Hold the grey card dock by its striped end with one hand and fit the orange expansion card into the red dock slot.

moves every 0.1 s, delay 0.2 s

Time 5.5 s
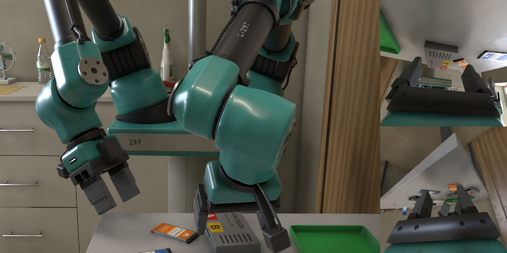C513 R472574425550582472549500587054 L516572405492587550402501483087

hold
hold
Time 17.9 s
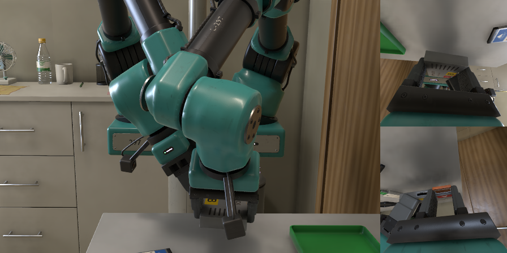C513 R508569430555583493514499599033 L514569410507586550401500514069

R495500500500497499500
R495500499500497499500
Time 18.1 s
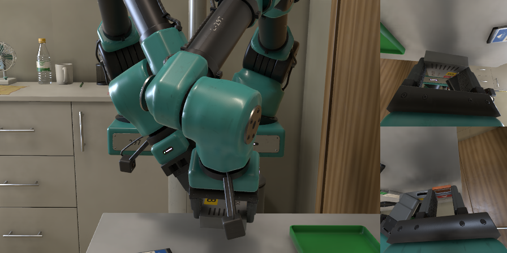C513 R507569430555583493513500599033 L514569411507586550401500514069

R496500499
hold
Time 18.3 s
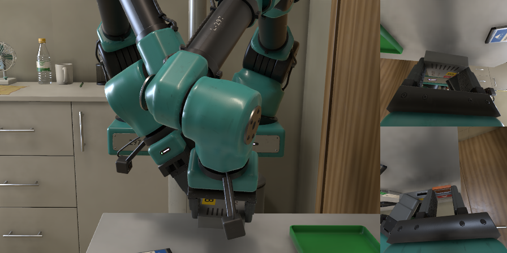C513 R506569430556583494511499599033 L513570411505586550401499511069

hold
hold
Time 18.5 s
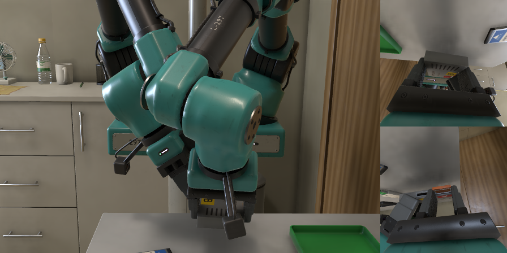C513 R506569430556583495510499599033 L513570411504586550401499510069

hold
R499499500500500500511
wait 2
